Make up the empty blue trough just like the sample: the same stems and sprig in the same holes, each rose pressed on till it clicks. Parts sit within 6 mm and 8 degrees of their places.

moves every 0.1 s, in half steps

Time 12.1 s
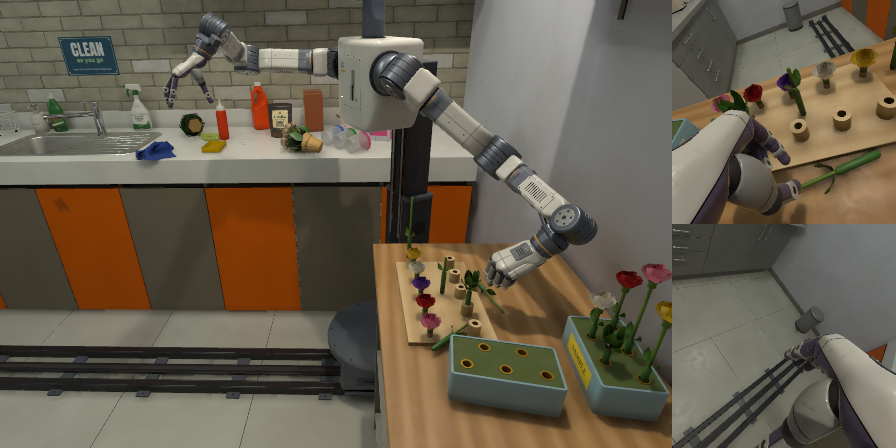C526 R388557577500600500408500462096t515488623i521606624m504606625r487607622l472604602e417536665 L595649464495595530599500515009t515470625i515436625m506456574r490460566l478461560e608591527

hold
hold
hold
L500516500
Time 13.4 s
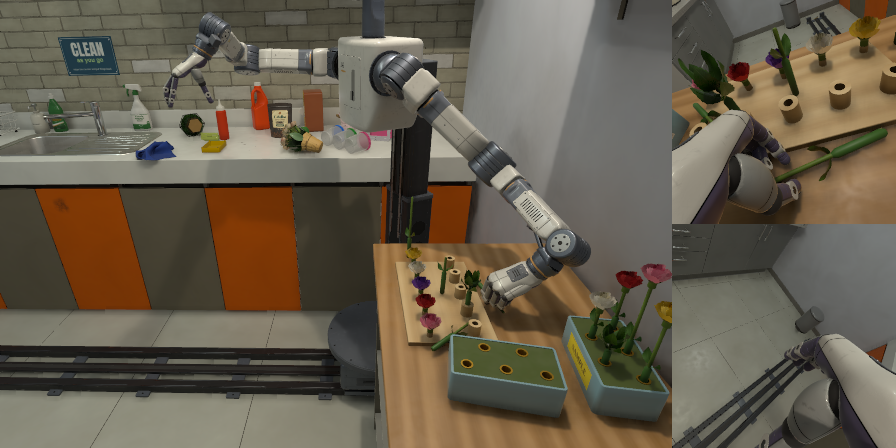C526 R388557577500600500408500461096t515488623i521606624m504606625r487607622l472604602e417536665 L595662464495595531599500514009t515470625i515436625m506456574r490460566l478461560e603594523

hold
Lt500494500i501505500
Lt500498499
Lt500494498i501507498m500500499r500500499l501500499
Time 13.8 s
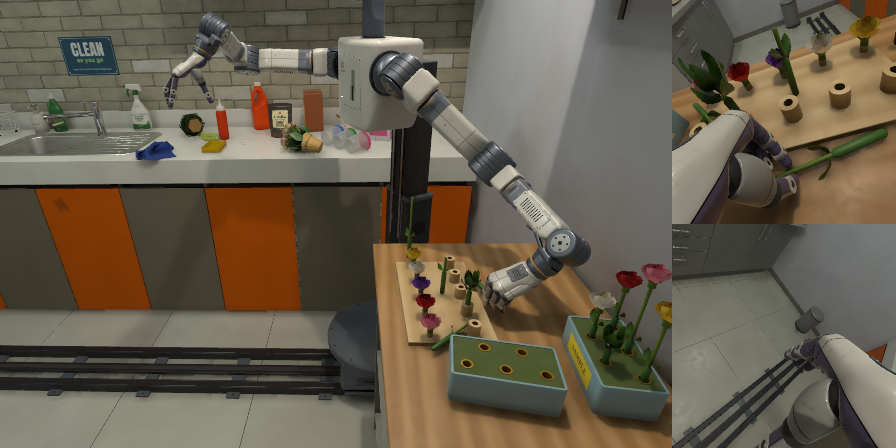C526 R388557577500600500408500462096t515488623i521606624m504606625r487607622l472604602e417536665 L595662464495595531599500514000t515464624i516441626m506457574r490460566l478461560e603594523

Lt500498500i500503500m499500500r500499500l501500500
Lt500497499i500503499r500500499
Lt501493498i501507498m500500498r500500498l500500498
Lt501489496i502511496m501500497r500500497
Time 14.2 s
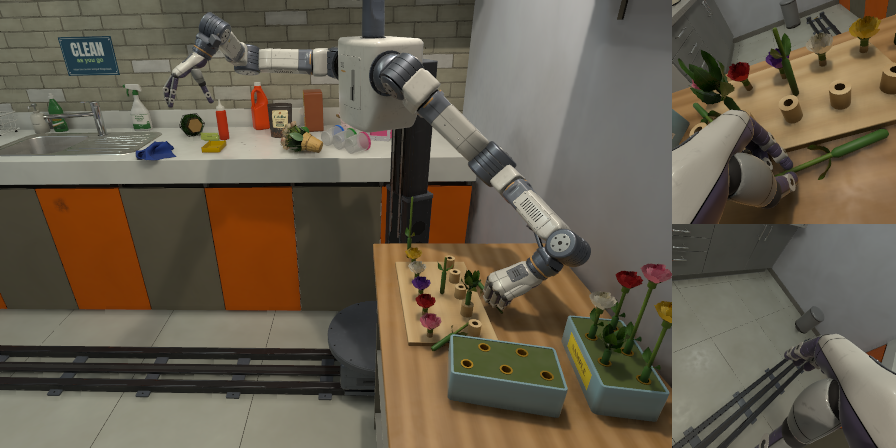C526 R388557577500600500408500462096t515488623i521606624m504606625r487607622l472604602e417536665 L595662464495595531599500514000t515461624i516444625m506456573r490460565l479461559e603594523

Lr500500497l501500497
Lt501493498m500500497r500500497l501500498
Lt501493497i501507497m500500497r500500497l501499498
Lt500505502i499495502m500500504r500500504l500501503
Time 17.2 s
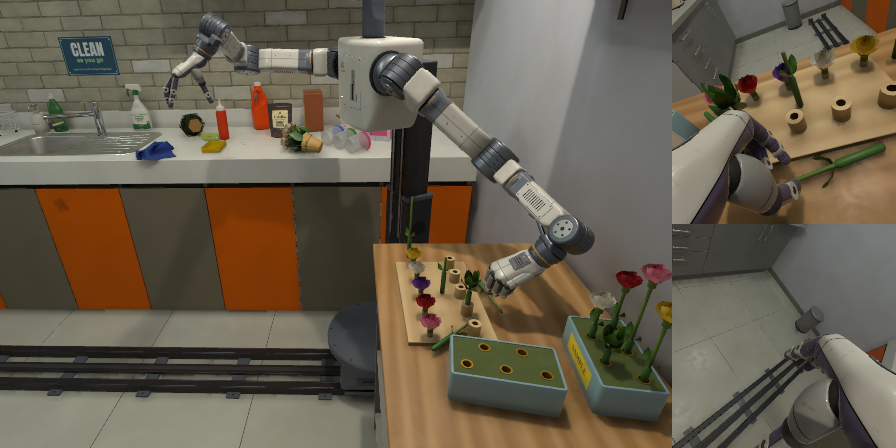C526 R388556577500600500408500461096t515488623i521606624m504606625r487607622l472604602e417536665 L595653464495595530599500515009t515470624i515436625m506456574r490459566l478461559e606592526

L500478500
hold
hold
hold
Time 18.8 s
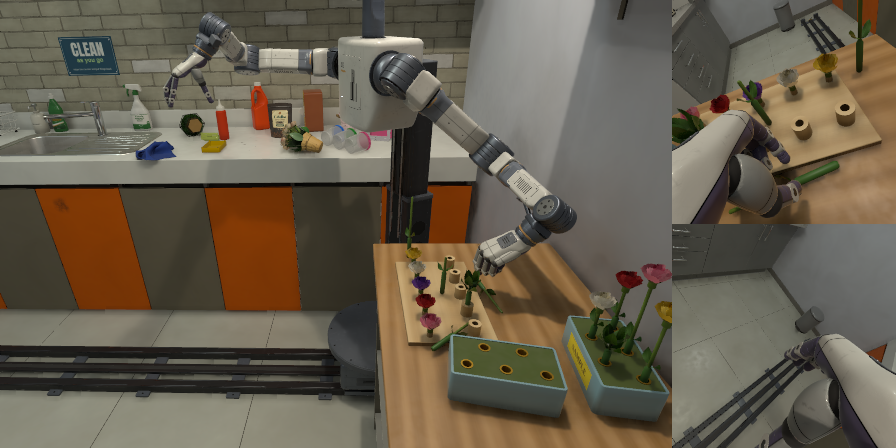C526 R388556577500600500408500462096t515488623i521606624m504606625r487607622l472604602e417536665 L594651480497596526599500512012t515472624i515435625m506456574r490459566l478461559e610594546

L500512500
L500524500503502499500
L502532501
L502534501
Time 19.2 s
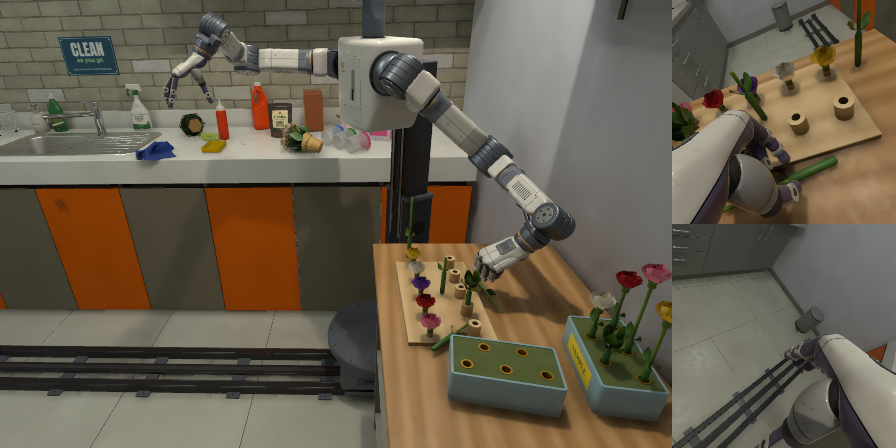C526 R388557577500600500408500462096t515488623i521606624m504606625r487607622l472604602e417536665 L594656480497596527599500511012t515472624i515435625m506456574r490459566l478461559e609595544

L502532501
L500528500
L498524499
L500520500
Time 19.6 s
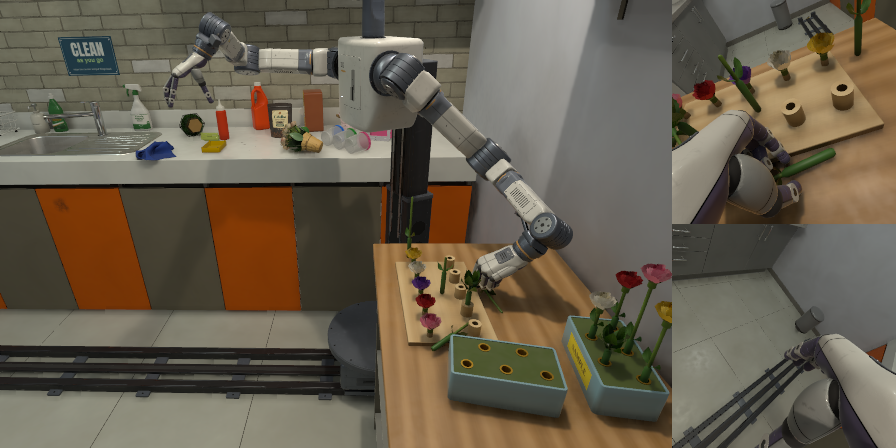C526 R388557577500600500408500462096t515488623i521606624m504606625r487607622l472604602e417536665 L594662480497596527599500511011t515472624i515436625m506456574r490459566l478461559e608597543

L500512500
hold
Li499497501
Lt500495500i500502501
hold
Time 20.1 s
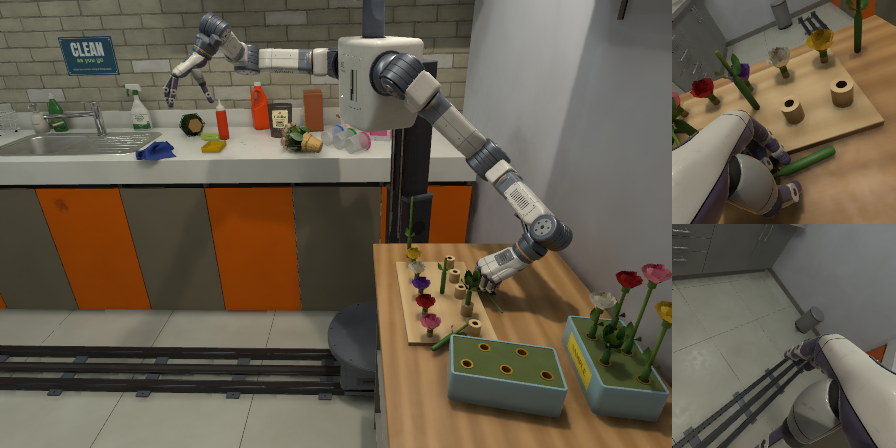C526 R388556577500600500408500461096t515488623i521606624m504606625r487607622l472604602e417536665 L594663481497596527599500511010t515471624i515437625m506456574r490459566l478461559e607597543

Lt500495500i500504500
Lt500496500i500506500
Lt500496500
Lt500496500i501506500
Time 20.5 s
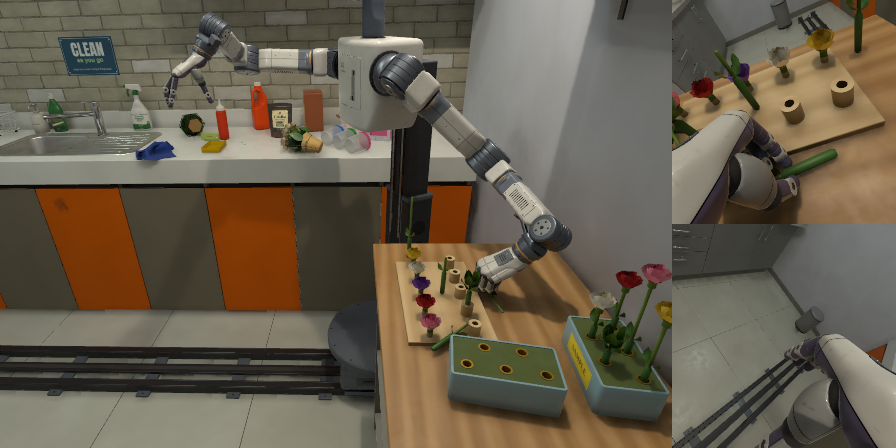C526 R388557577500600500408500462096t515488623i521606624m504606625r487607622l472604602e417536665 L594663480497596527599500511002t515466625i516442626m506456574r490459566l478461559e607597543

Lt500497499i501504498
Lt501492497i502509496m500500498r500500498l501499498
Lt501487495i502513494m500500497r500500497
Li502512496m500500497l501500497
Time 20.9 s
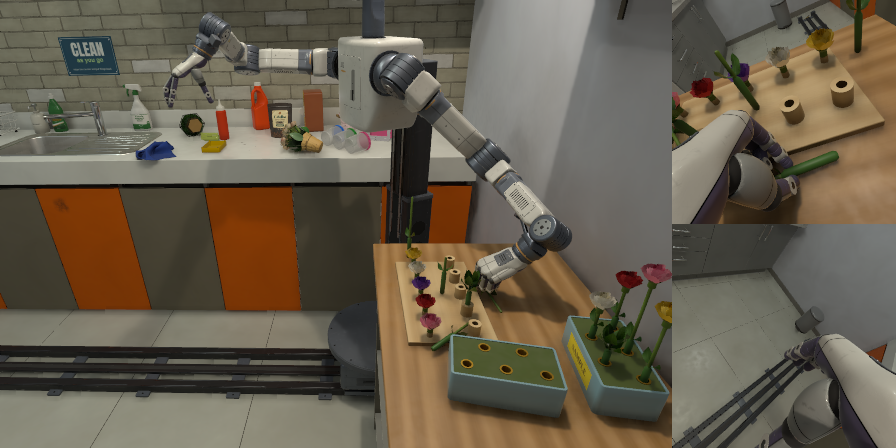C526 R388557577500600500408500462096t515488623i521606624m504606625r487607622l472604602e417536665 L594663480497596527599500511000t515465624i516444625m506456572r490459564l479460558e607597543

Lm500500497r500500497l500500498
Lt502488496m500500497r500500497l500500498
Lm500500497l500500498
Lm500500497r500500497l501499498
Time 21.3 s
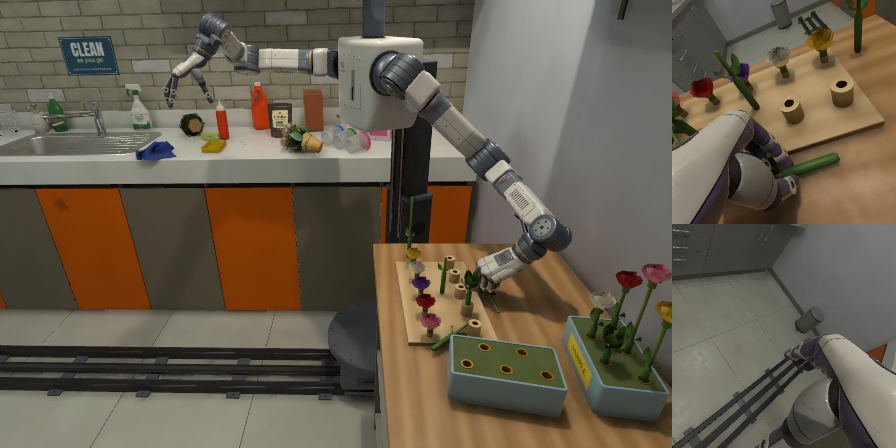C526 R388557577500600500408500462096t515488623i521606624m504606625r487607622l472604602e417536665 L594663481497596527599500511000t515465624i517443626m506456568r490459560l479460555e607597543

hold
Lm500500497r500499497l500499498
hold
L500498500m500500497l500500498
L500484500r499499498l500499498
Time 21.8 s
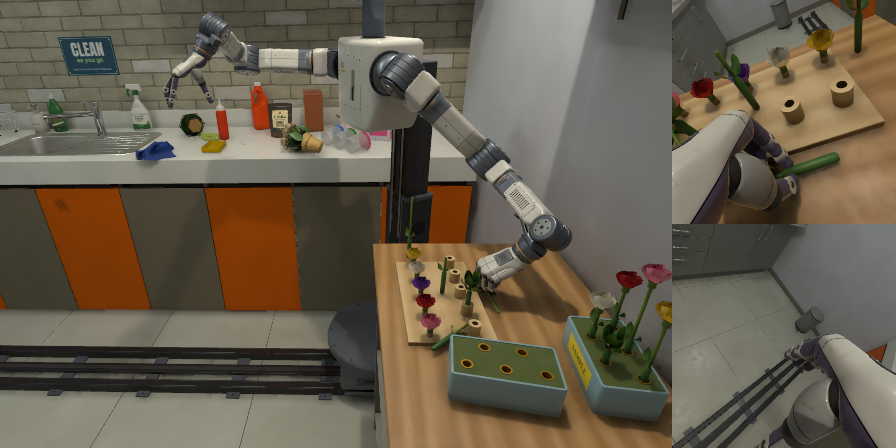C526 R388557577500600500408500462096t515488623i521606624m504606625r487607622l472604602e417536665 L594662480497596527599500511000t515465624i517443626m506456564r490458557l479459552e607597543

L500468500
L502452501
L504444498498498499500m500499499r500499500
L510444482491492492500
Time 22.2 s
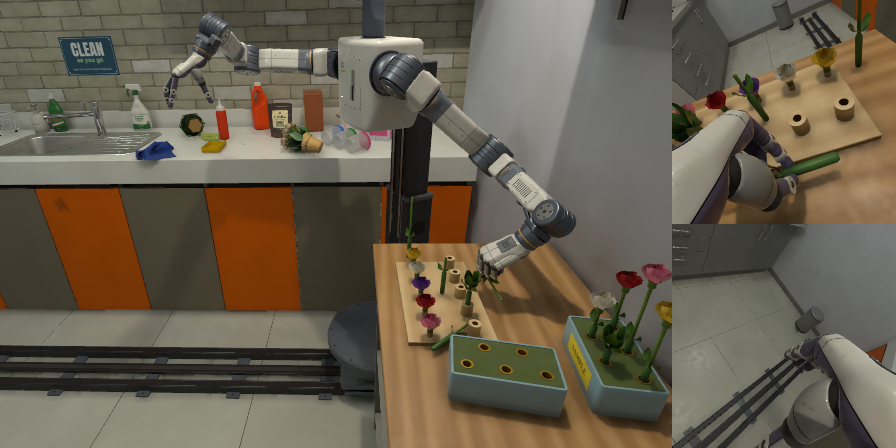C526 R388557577500600500408500462096t515488623i521606624m504606625r487607622l472604602e417536665 L595652480498597526599499512000t515465624i517443626m506455563r490457556l478458551e610594545

L518452466484486484500
L524462451477482480500
L523470441477480480500
L521474434476480479500
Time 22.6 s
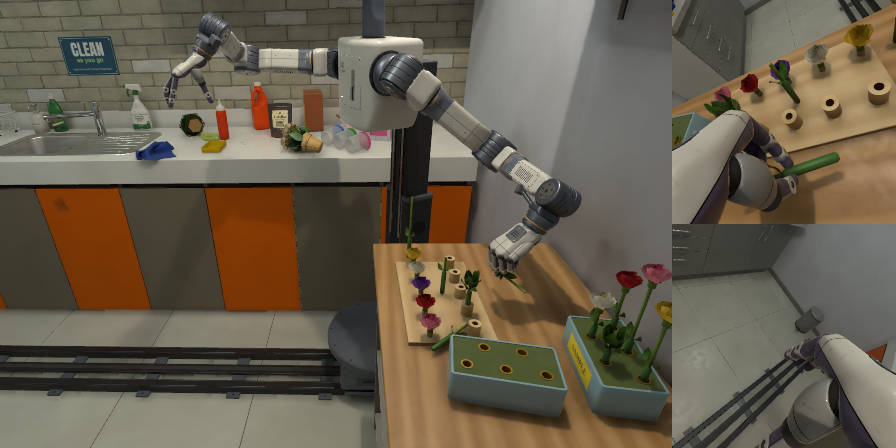C526 R388556577500600500408500462096t515488623i521606624m504606625r487607622l472604602e417536665 L600644468510599511596488526001t515465624i517443626m506455563r490457556l478458551e612592546

L516478431477480477500
L511480430477480477500
L505480428476480479500t503488496
L500482430476480479500
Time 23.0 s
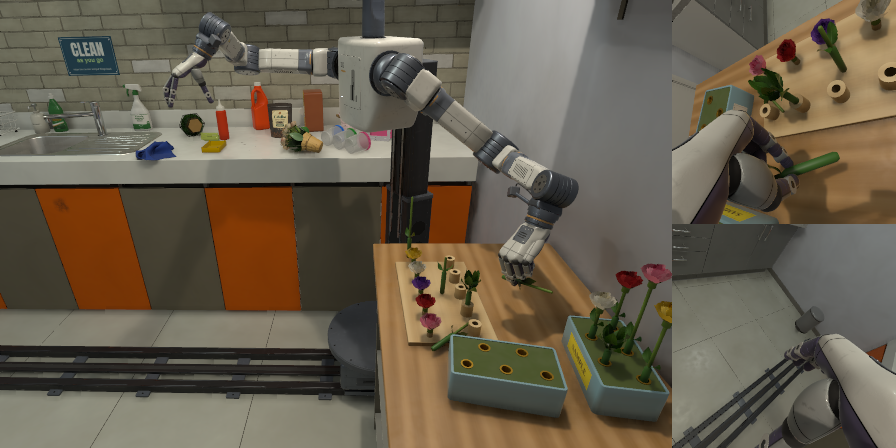C526 R388557577500600500408500462096t515488623i521606624m504606625r487607622l472604602e417536665 L603640453525597497588479543001t516464624i517443626m506455563r490457556l478458551e612591543

L494482428476480479500
L488482429477480477500
L485482427475480476500
L478484429477482477500
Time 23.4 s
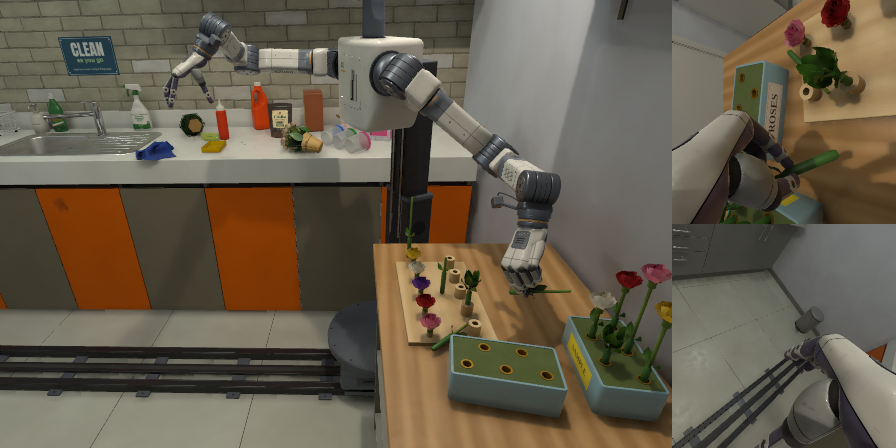C526 R388556577500600500408500462096t515488623i521606624m504606625r487607622l472604602e417536665 L601636437542590486576474559000t516464624i517443626m506455563r490457556l478458551e610592537

L471484432477482477500
L463482434476480479500
L459482436476480479500
L455484438477480477500
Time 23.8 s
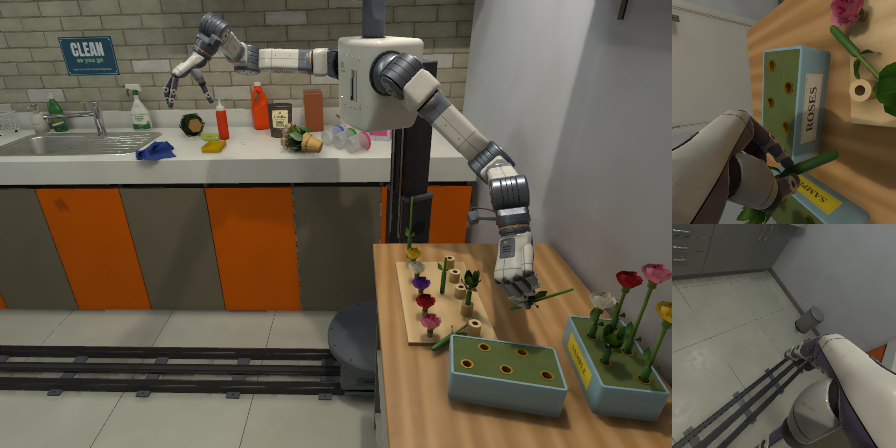C526 R388556577500600500408500462096t515488623i521606624m504606625r487607622l472604602e417536665 L594632423557579479563474573000t516464624i517443626m506455563r490457556l478458551e605595528

L450484442477480477500
L446484444477480477500
L443486449477480477500
L438488453475480476500
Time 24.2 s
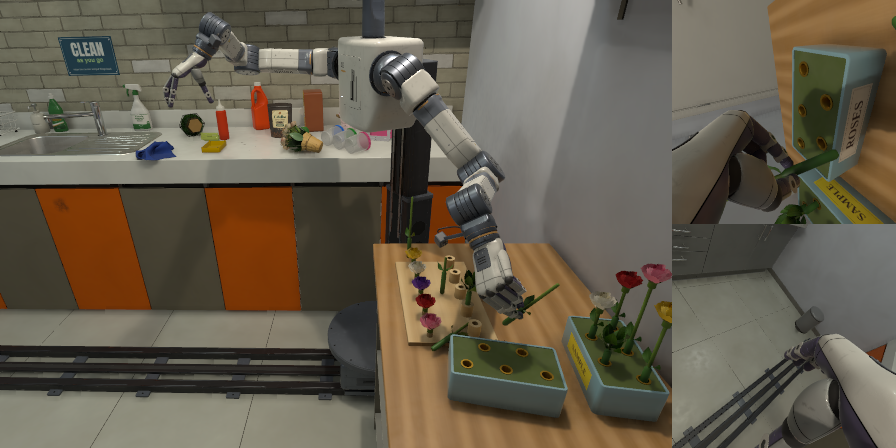C526 R388556577500600500408500462096t515488623i521606624m504606625r487607622l472604602e417536665 L583628411573565477547478586000t516464624i517443626m506455563r490457556l478458551e595598518

L436488456477482477500
L432488458476482479500
L431492463476480479500
L426496466477480477500
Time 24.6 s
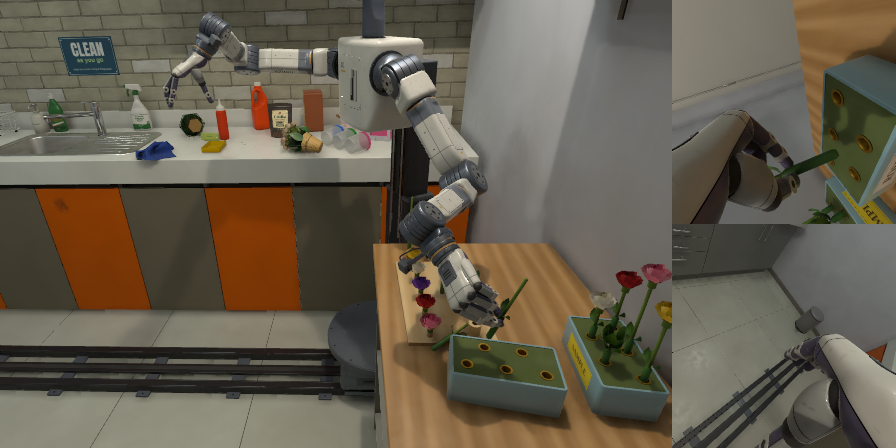C526 R388556577500600500408500462096t515488623i521606624m504606625r487607622l472604602e417536665 L569626403585548479531488594000t516464624i517443626m506455563r490457556l478458551e580601507

L427500472477482477500
L434512477479482478500
L446526483481484482500
L471532490486490488500
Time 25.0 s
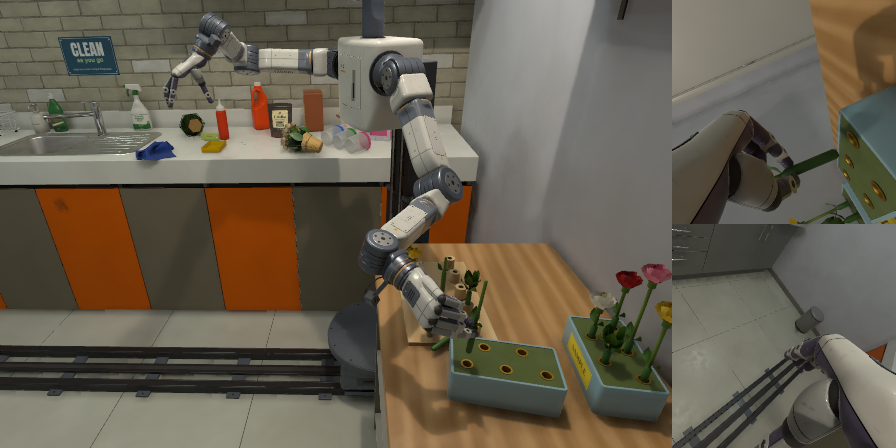C526 R388557577500600500408500462096t515488623i521606624m504606625r487607622l472604602e417536665 L556628399593533484517499598000t516464624i517443626m506455563r490457556l478458551e562602499

L492534497495496494500
L503522499
hold
L502502501
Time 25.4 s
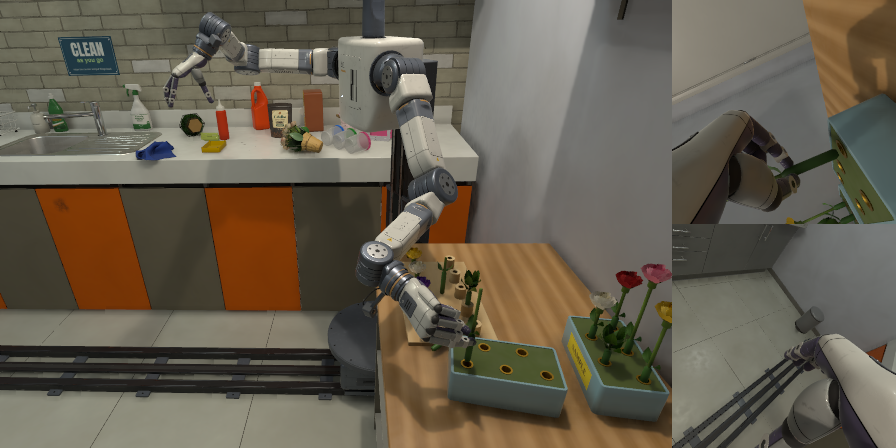C526 R388556577500600500408500461096t515488623i521606624m504606625r487607622l472604602e417536665 L557632398594531485516499599000t516464624i517443626m506455563r490457556l478458551e559602498

hold
hold
hold
L500500500497500498500
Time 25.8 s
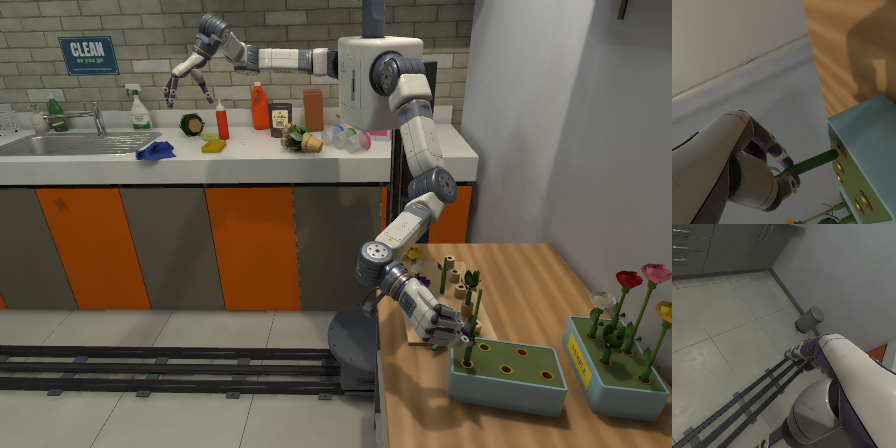C526 R388557577500600500408500461096t515488623i521606624m504606625r487607622l472604602e417536665 L557632399594531484516500599000t516464624i517443626m506455563r490457556l478458551e559602499

L500502500492500497500
L497504501492500497500
L497506501
L500508500498500499500
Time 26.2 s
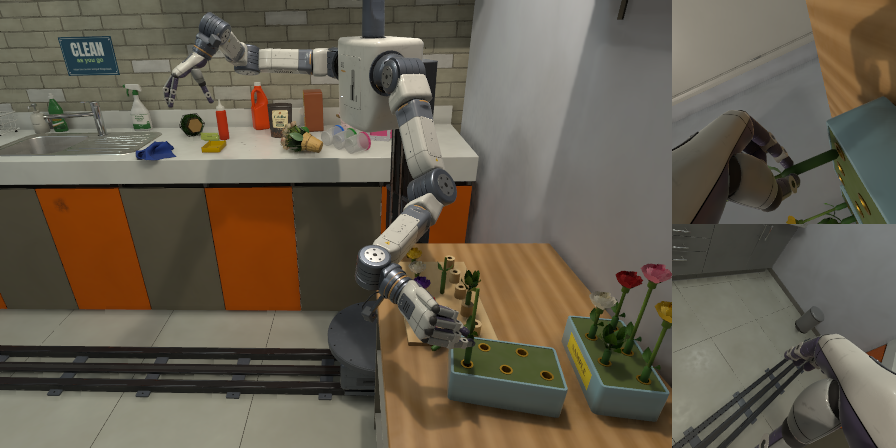C526 R388557577500600500408500462096t515488623i521606624m504606625r487607622l472604602e417536665 L556633399594529483516503599000t516464624i517443626m506455563r490457556l478458551e558603499

L500510500
L500512500
L500512500
L500512500
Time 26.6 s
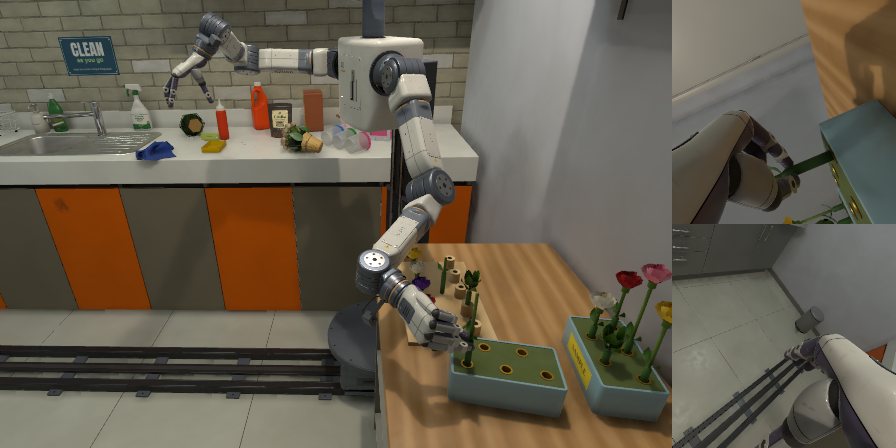C526 R388556577500600500408500462096t515488623i521606624m504606625r487607622l472604602e417536665 L556636399594528483516504599000t516464624i517443626m506455563r490457556l478458551e557603499

L500510500
L500510500
L500512500
L500514500
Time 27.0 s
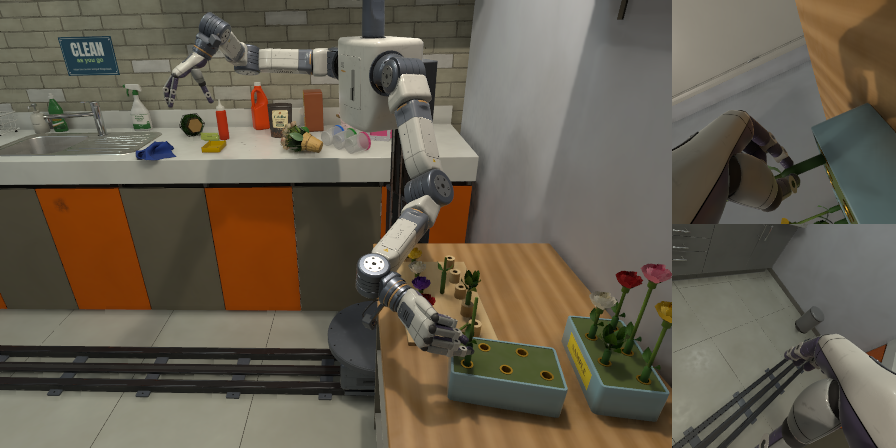C526 R388557577500600500408500462096t515488623i521606624m504606625r487607622l472604602e417536665 L556638399594528483516504599000t516464624i517443626m506455563r490457556l478458551e556603499

L500512500
L500512500
L500512500
L500512500
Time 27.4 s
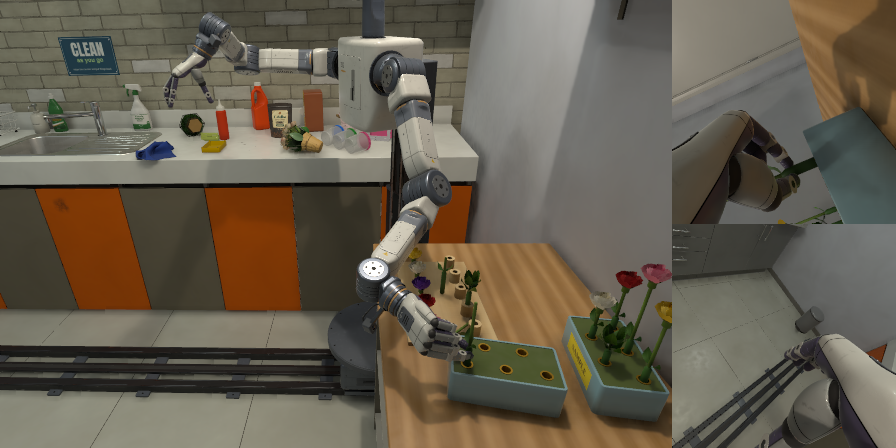C526 R388557577500600500408500462096t515488623i521606624m504606625r487607622l472604602e417536665 L556641398594528483516504599000t516464624i517443626m506455563r490457556l478458551e555603499

L500512500
L500512500
L500512500
L500510500
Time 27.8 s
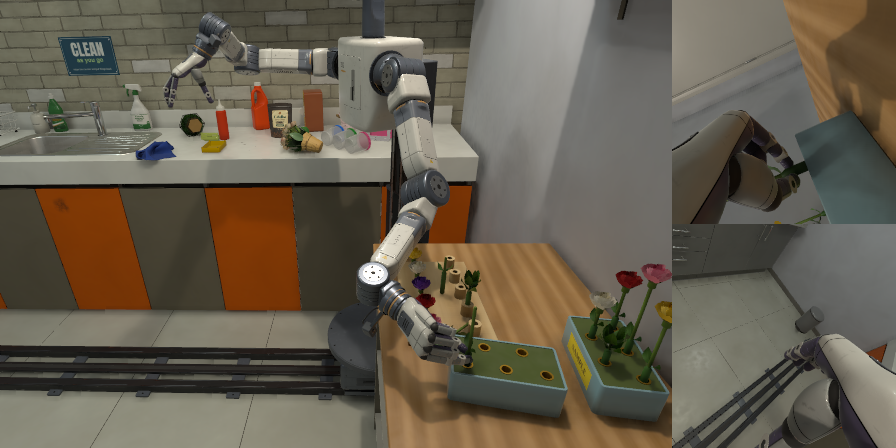C526 R388557577500600500408500462096t515488623i521606624m504606625r487607622l472604602e417536665 L556643398594528483516504599000t516464624i517443626m506455563r490457556l478458551e554603499

hold
Lt502489497i502513495
hold
hold
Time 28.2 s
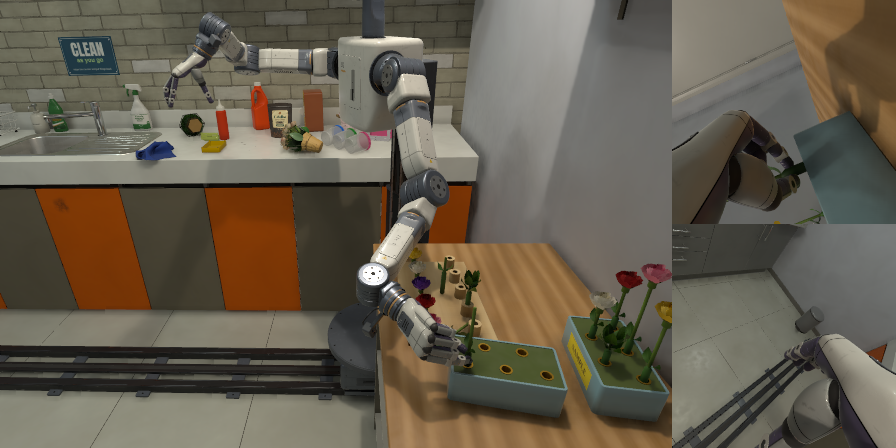C526 R388556577500600500408500461096t515488623i521606624m504606625r487607622l472604602e417536665 L556643398594528483517504599001t516465624i517443626m506455563r490457556l478458551e554603499

L497502501t501494498i500506498
L497500501t500500499i499500500
Lt500502500i500498500
Lt500504500i500496500
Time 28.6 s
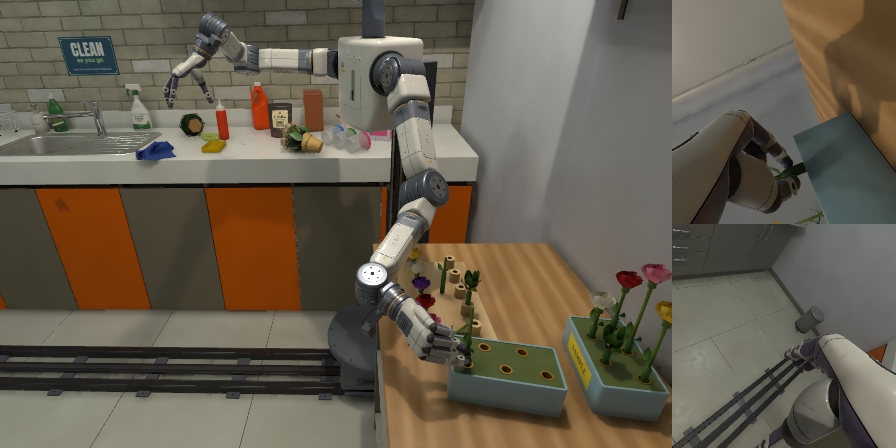C526 R388557577500600500408500462096t515488623i521606624m504606625r487607622l472604602e417536665 L556643399594529483516504599004t516467624i516442626m506455563r490457556l478458551e554603499

Lt500508500i500490499m500500502r500501502l500501501
Lt500508500i499491500m500502506r500502504l501503503
Lt500504500i499494500m500501504r500501503l501502505
Lm500501506r500501506
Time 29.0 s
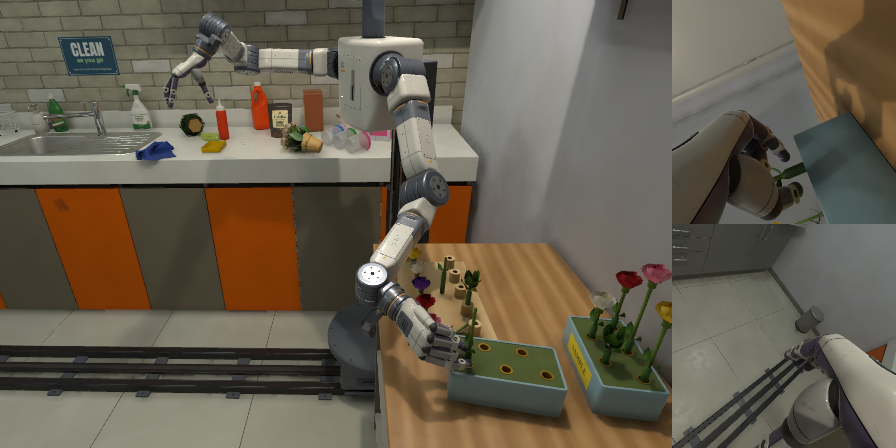C526 R388557577500600500408500462096t515488623i521606624m504606625r487607622l472604602e417536665 L556643399594529483516504599015t515474624i516432625m506456568r490459560l479461555e554603499

Lm500500505l500500502
Lm500500505r500501505l500500503
L492498502r500500502
L478496504m500500502r500500502l500500503
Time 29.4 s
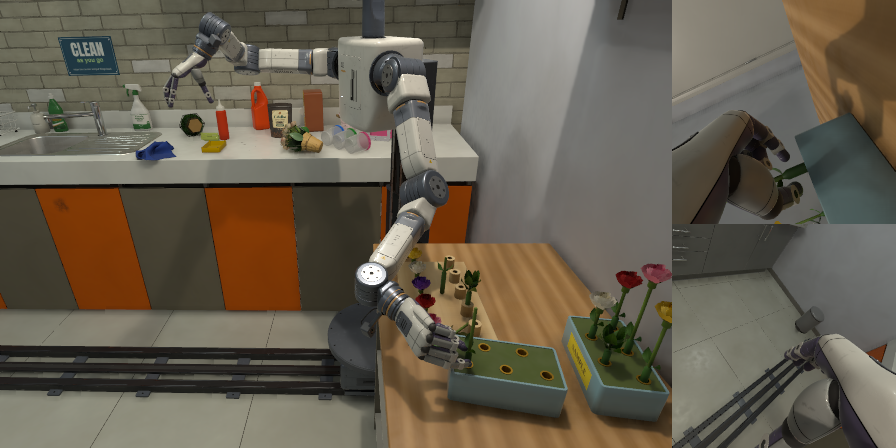C526 R388556577500600500408500461096t515488623i521606624m504606625r487607622l472604602e417536665 L555643399594529483516504599015t516474624i516432625m506456573r490460565l479461558e553603499

L464490507
L456482508506502499500
L456474511511506498500
L465464515521512497500
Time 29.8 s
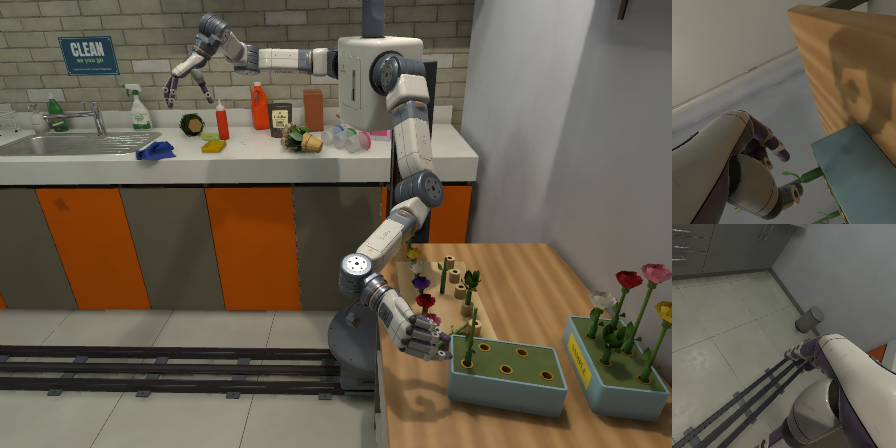C526 R388557577500600500408500462096t515488623i521606624m504606625r487607622l472604602e417536665 L546639401594529482520498598014t516474624i516432625m506457574r490460566l478461559e551604499

L477458523529516496500
L484454530532520495500
L486458539532520495500
L487462544532518495500
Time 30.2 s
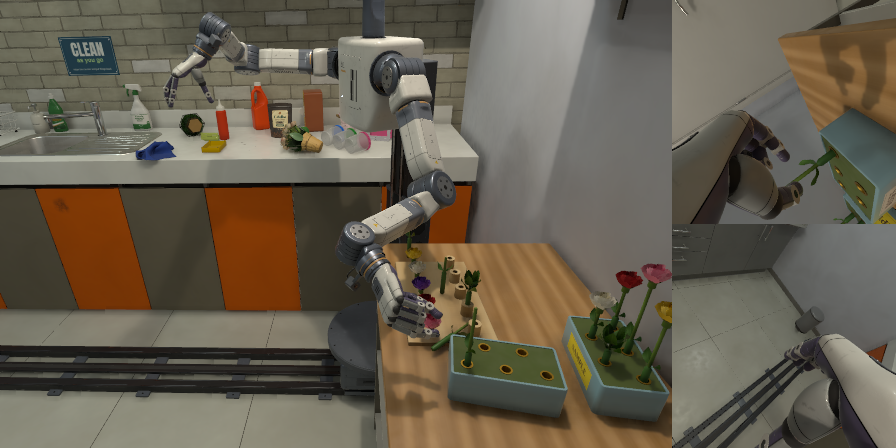C526 R388556577500600500408500461096t515488623i521606624m504606625r487607622l472604602e417536665 L542630408592531475533475591014t516474624i516432625m506457574r490460566l478461559e559605502

L488468550532518495500
L491472552532518495500
L493478556533518494500
L495482557533518494500
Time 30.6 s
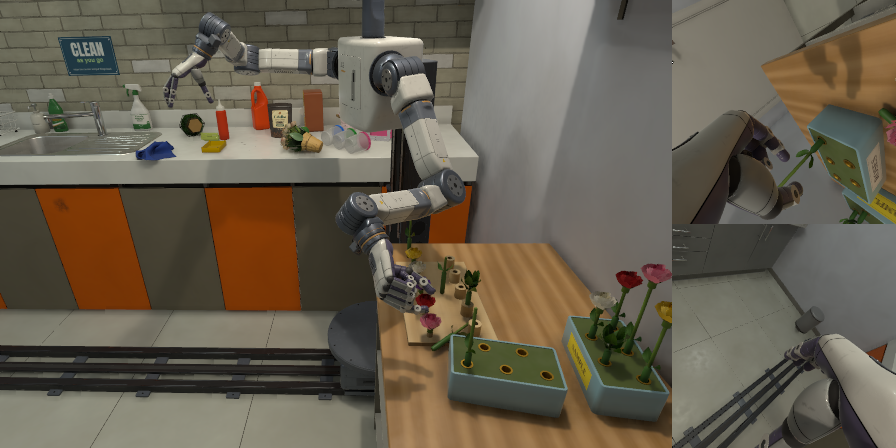C526 R388557577500600500408500462096t515488623i521606624m504606625r487607622l472604602e417536665 L540624419589533470543454577014t516474624i516432625m506457574r490460566l478461559e566605505

L494486559534518496500
L495490560534518496500
L495494560534518496500
L498496559532518495500
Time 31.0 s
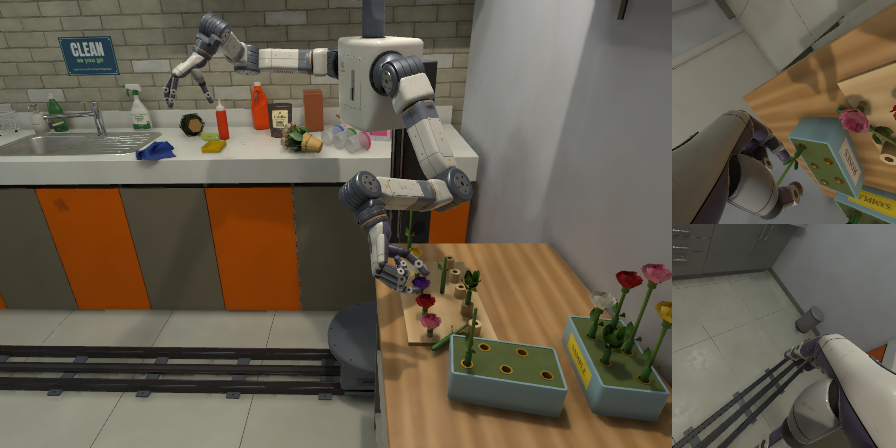C526 R388557577500600500408500462096t515488623i521606624m504606625r487607622l472604602e417536665 L539622431585539465552436557014t516474624i516432625m506457574r490460566l478461559e571606507

L497500561533518494500
L498502559535518495500
L497502558534518496500
L497504558532516495500
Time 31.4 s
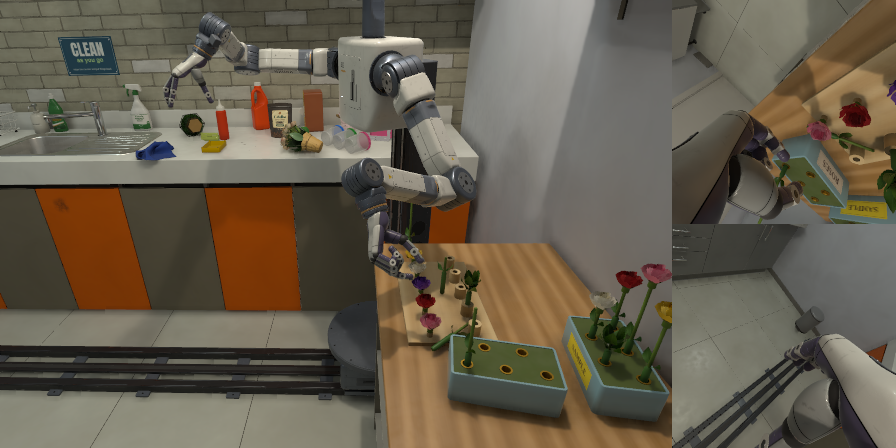C526 R388557577500600500408500462096t515488623i521606624m504606625r487607622l472604602e417536665 L538623444582544463556424532014t516474624i516432625m506457574r490460566l478461559e574606510

L497506561533516494500
L498506559535518495500e518490495
L498508557534518496500e545456470
L498508557532518495500e555434455
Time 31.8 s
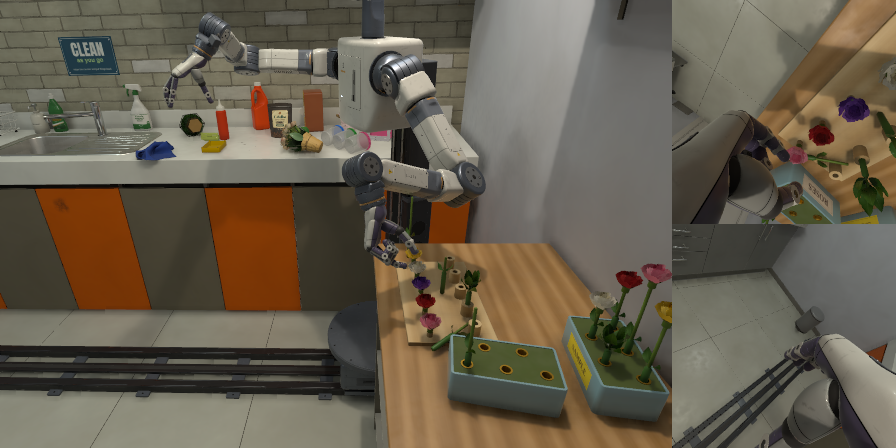C526 R388557577500600500408500461096t515488623i521606624m504606625r487607622l472604602e417537665 L537624456578550462555417505014t516474624i516432625m506457574r490460566l478461559e579602508

L499510558532516495500e545436458
L498512559534516496500e530450470
L497512558535516495500e519462476
L498512557535518495500e512470482
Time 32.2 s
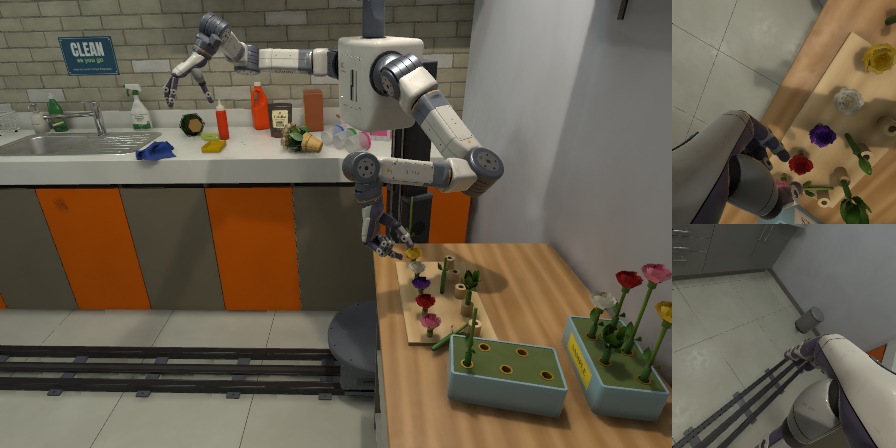C526 R388556577500600500408500462096t515488623i521606624m504606625r487607622l472604602e417536665 L536626469575555464551417477014t516474624i516432625m506457574r490460566l478461559e587591501

L496512555534518496500e510472482
L496514555534518496500e509466477
L497514554532516495500e506458470
L498516557532516495500e503454468
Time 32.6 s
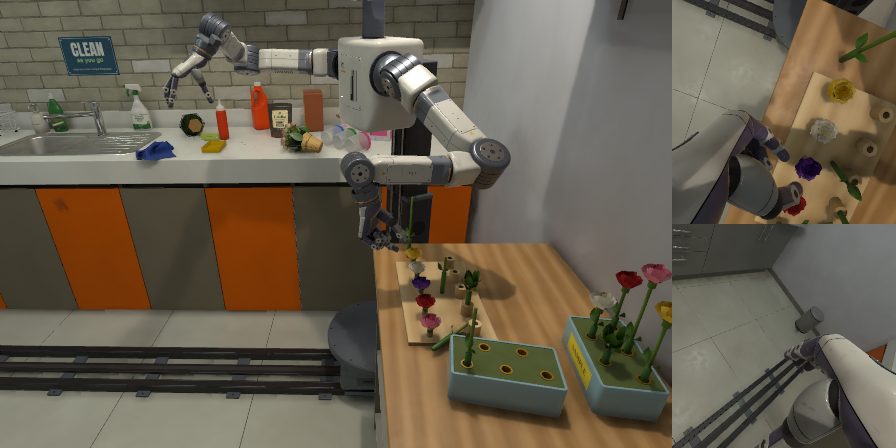C526 R388557577500600500408500462096t515488623i521606624m504606625r487607622l472604602e417537665 L536629481572561468543424452014t516474624i516432625m506457574r490460566l478461559e588584496

L498516557534518496500e496452466
L496514555534518496500e490452464
L496516555532516495500e483456464
L496516555532516495500e478460465
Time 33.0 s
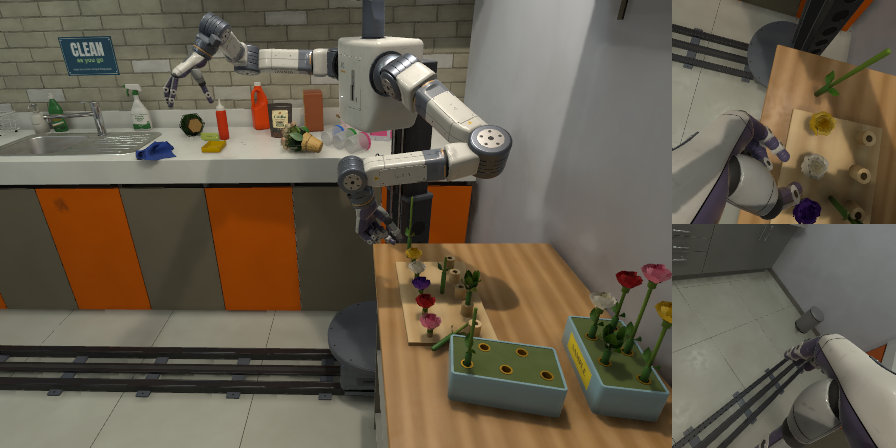C526 R388557577500600500408500462096t515488623i521606624m504606625r487607622l472604602e417537665 L535633493570566472532437429014t516474624i516432625m506457574r490460566l478461559e586574489

L497518554535518495500e473468469
L497516554534518496500e468480476
L497516554532516495500e470496484
L497518554532516495500e475518495
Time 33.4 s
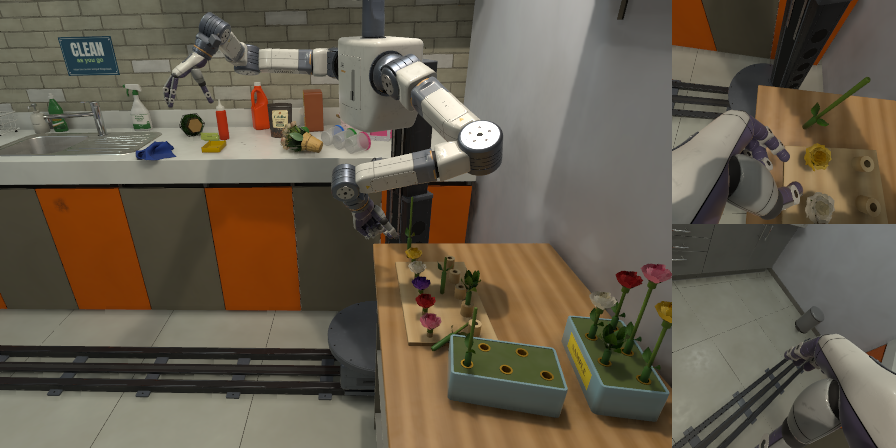C526 R388556577500600500408500462096t515488623i521606624m504606625r487607622l472604602e417536665 L534636505569569479518455413014t516474624i516432625m506457574r490460566l478461559e580570484

L497518554532518495500e476528500
L499518555534518496500e477536506
L500518556534518496500e475532505
L503520556532518495500e476534507
